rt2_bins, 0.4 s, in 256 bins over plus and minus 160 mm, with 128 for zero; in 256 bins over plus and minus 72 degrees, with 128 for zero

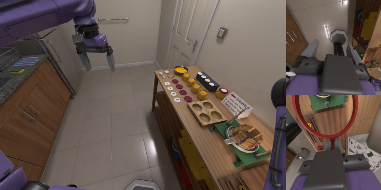R 276 -640 273, -9 -4 -99, 32 -95 0, 13. L 494 228 482, 0 0 -100, 0 -100 0, 94. Base. Camera 131 9 707, 70 8 -71, 11 -99 0

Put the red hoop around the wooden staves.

0 187 151 121 128 128 128 255 128 128 128 128 128 128 0 128 128 128
